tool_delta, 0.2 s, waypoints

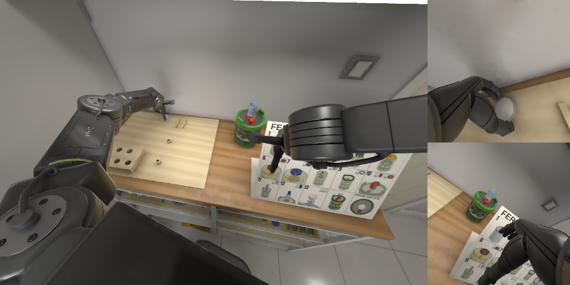R 170 318 228, 0 100 0, 41 0 91, 81, tips 13 -10 103, 18 89 104, 3 90 105, -11 90 102, -24 88 86. L -293 535 669, 0 100 0, 34 0 -94, 52, tips 13 -6 105, 20 -71 105, 6 -71 105, -8 -34 55, -18 -33 50. Base. Head 24 49. Camera 1424, 0 76 65, 100 0 0

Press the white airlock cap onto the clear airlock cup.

R500500500 L500500509500500500493t500496500i500505500m500505500r500500500l500500500 B500500500
